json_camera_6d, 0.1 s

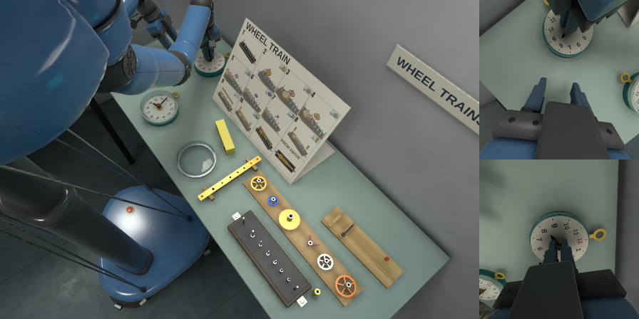R -123 -410 1250, 1 47 88, 87 -45 22, 11. L -257 -451 1233, 41 50 76, -20 87 -46, 50. Base. Camera 955, -1 -47 -88
{"right": {"position": [-0.123, -0.410, 1.250], "rotation": [-0.500, -0.762, 0.412, 0.866, -0.447, 0.225], "gripper": 0.011}, "left": {"position": [-0.257, -0.451, 1.233], "rotation": [0.890, -0.038, -0.454, -0.197, 0.866, -0.460], "gripper": 0.050}, "base": [0.000, 0.000, 0.000]}

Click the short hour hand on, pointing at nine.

{"right": {"position": [-0.123, -0.410, 1.248], "rotation": [-0.500, -0.762, 0.411, 0.866, -0.447, 0.225], "gripper": 0.000}, "left": {"position": [-0.257, -0.451, 1.232], "rotation": [0.890, -0.038, -0.454, -0.197, 0.866, -0.459], "gripper": 0.050}, "base": [0.000, 0.000, 0.000]}
